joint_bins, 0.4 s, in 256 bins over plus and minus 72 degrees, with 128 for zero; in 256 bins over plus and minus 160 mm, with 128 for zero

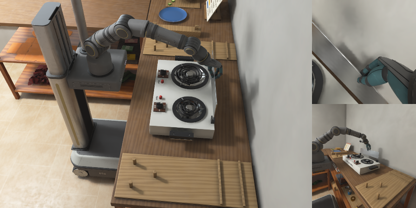R joints 27 42 16 61 5 39 -24, 663 -141 196, 8 -1 -100, 100 4 8, 0, tips 13 35 105, 18 46 107, 3 46 105. Torso joints 551. Base. Camera 483 -1195 1140, -6 67 -74, 100 9 0

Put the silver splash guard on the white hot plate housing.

128 128 128 130 128 126 128 0 128 128 128 128 128 128 128 128 128 128 128 128 128
